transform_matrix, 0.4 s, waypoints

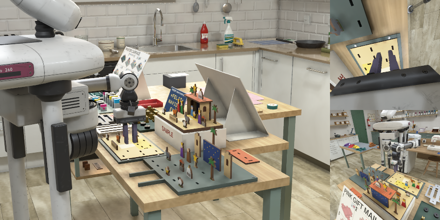R 568 227 925, 0 0 -100, -97 24 0, 20. Base. Camera -355 -1253 1483, 57 78 -25, 81 -59 -1
matrix: -0.245 -0.970 0.002 0.568 -0.970 0.245 0.000 0.227 -0.001 -0.002 -1.000 0.925; gripper: 0.020
base: 0.000 0.000 0.000

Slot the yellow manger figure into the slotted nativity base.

matrix: -0.245 -0.969 0.001 0.566 -0.969 0.245 -0.006 0.077 0.005 -0.002 -1.000 0.926
